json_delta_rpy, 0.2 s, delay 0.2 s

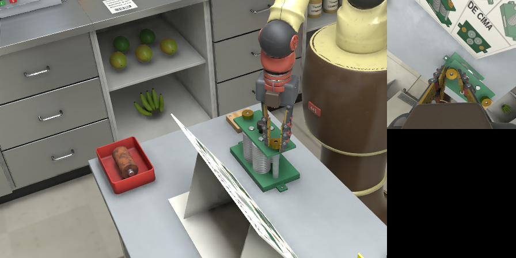R 530 261 145, 1 0 -100, 65 -76 1, 29. Base. Camera 1118 1111 968, -32 -73 -60, -89 45 -9

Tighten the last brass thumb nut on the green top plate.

{"arm": {"rotation": {"roll": 0.2, "pitch": 0.4, "yaw": -22.5}, "grip": 0.15}}
